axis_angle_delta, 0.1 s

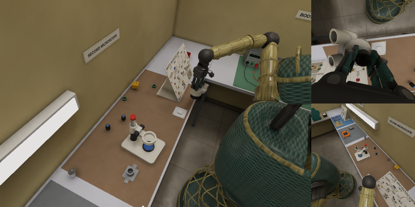R 490 -306 209, -1 1 -100, 27 96 1, 35. Base. Camera 265 689 1020, 32 -61 -72, -84 -53 7

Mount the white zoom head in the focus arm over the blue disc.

position: 1.6 5.8 2.2; rotation: -0.11 -0.04 -0.99 8.6; gripper: 2.1
base: 0.0 0.0 0.0
